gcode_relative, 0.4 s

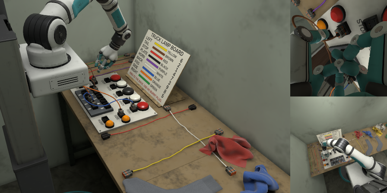R 398 430 106, -56 15 -82, -1 -98 -17, 34, tips 0 -43 148, 25 -8 108, -4 -6 133, -12 22 145, 20 7 93. Base. Camera -124 -1027 894, 41 73 -54, 87 -49 1

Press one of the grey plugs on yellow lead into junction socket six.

G91 G1 X38.8 Y-89.6 Z14.1 A-2.5 B-11.7 C0.5 S29.3
M100 (thumb) 0.0 2.1 -0.7
M100 (middle) -1.1 -0.1 -0.1
M100 (ring) -1.1 -1.1 1.0
